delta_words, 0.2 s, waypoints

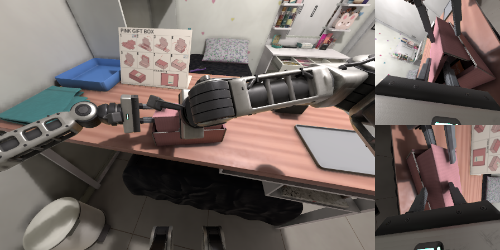R -18 271 286, -26 74 62, -5 -65 76, 53. L -87 279 329, 93 22 31, -10 92 -38, 31. Base. Head 0 46. Camera 385, 0 72 70, 100 0 0

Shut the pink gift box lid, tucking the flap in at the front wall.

R right 1 down 2 away 1 tipnear 3 close 1 L left 37 up 5 near 12 tipnear 4 cw 3 tipleft 7 close 1 B500500500
